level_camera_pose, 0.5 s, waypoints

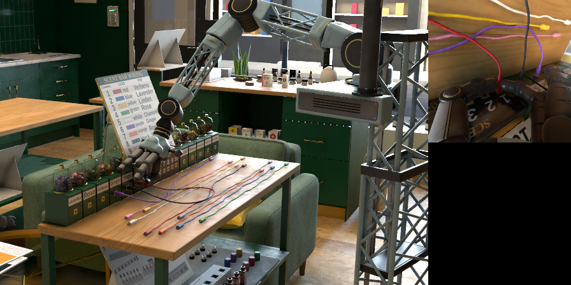R -239 647 2205, -32 85 -42, -35 -52 -78, 4, tips 0 -16 159, 30 99 175, 0 12 161, -30 117 164. Base. Camera 1569, 0 22 98, 100 -2 0
R440662801468585458465448422004t500500500i500500500m500500500r500500500 B500500500

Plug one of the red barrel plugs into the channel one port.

R441661802468585459464449422018t500493499i500508496m500509499r500503497
